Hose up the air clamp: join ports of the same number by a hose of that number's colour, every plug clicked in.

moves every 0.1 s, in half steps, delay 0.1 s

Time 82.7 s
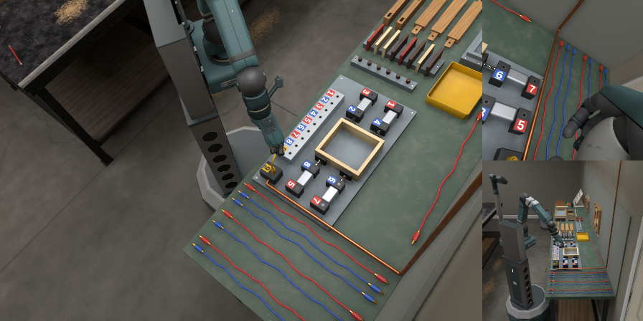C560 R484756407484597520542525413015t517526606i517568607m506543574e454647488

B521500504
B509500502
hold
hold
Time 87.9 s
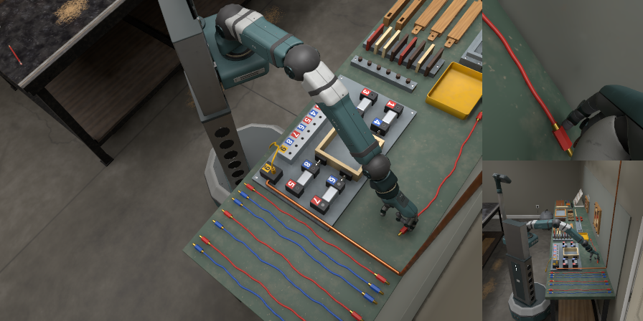C560 R570812360488598482581499441051t515502624i515592626m506543574e505711441

hold
R500500500
hold
Rt500502499i500497498
R500500500497494504500t501507494i500490486
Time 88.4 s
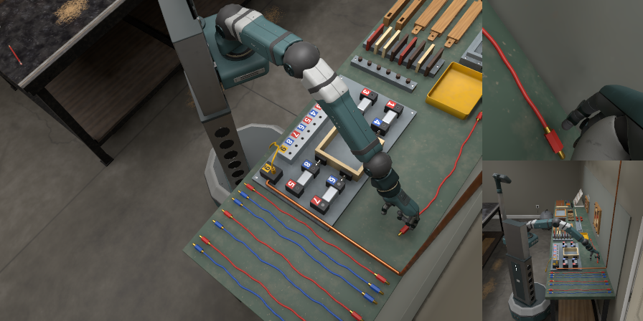C560 R570810360488598483581500441051t515502624i515592626m506543574e505711441

R500500500493488505500t501511486i501489484
R500502502489484506500t501511484i501490485
R498502502488482508500t500510487i501491493
R498500500488486508500t501512493i501490497
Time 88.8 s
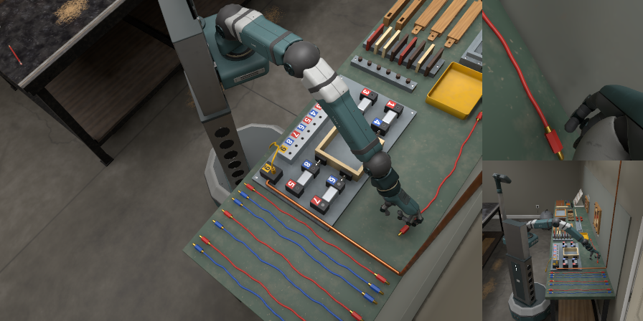C560 R570811360486596477585500447033t516513613i516579610m506543574e505711442

R500500500493490505500i501493499
R500500500495494503500t501504499i501494499
hold
Rt500499500i500497500
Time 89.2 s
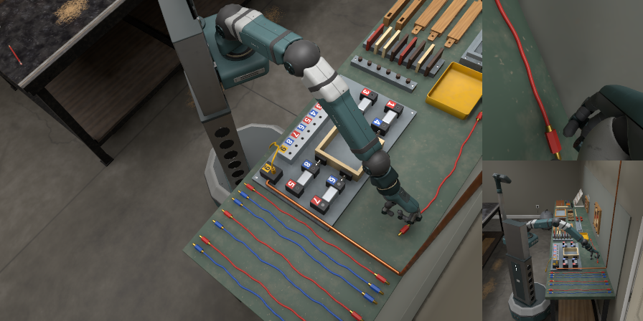C560 R570811359484594470589501455018t517524606i517569607m506543574e505710442

Rt499500500
Rt500503500
Rt500504500
R502502498t500502499i500497499
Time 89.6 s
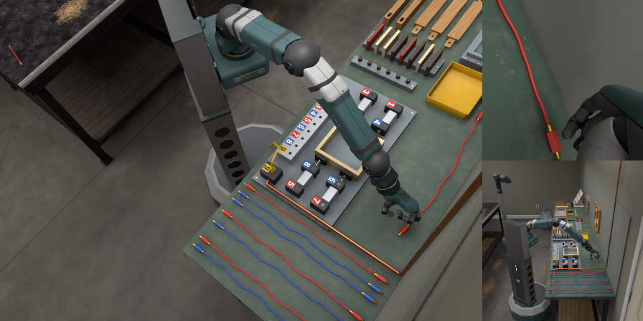C560 R570811359484594470589500455015t517525606i517567608m506543574e505710442

R510510490t500502500i500500501
R518518479t501504499i501495499m500500499
R521524473t501501500i500501500m500500501
R521526473500502498500
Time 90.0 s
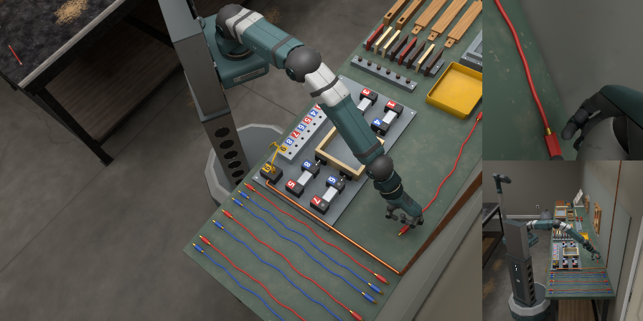C560 R572813356484594470589501455011t517528606i518564608m506543573e506715441

R513526482t500499501
R508524491
R503520496
R500518500
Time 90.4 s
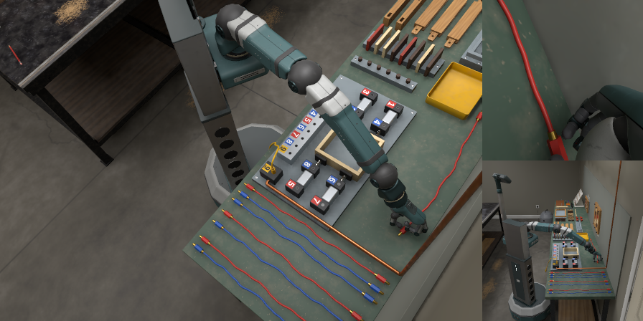C560 R575819353484594470589500454012t517527607i518566607m506543575e507729440

R500510500
hold
hold
Rt500505500i500496501
hold
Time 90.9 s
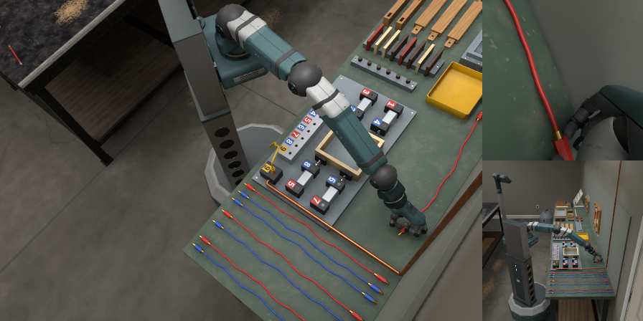C560 R575820352485594470589500454012t517527606i518566607m506543575e507730440

Ri500496501
Ri500495500
R498506502t500502500
Rt500497500i500499500
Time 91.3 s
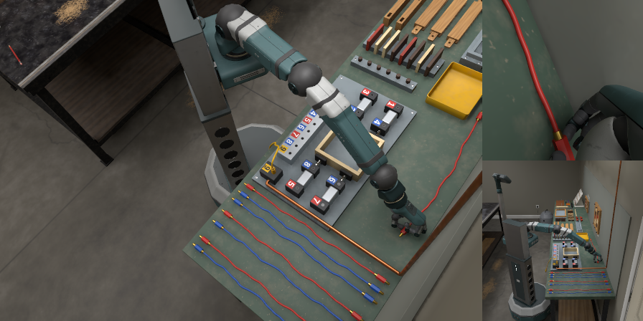C560 R575820352485594470589499454006t517532607i518562608m506543575e507730440

Rt500500499i500499499m500500499
Rt501502498i501497498m500500497
Rt501504498i501495498
Rm500500497
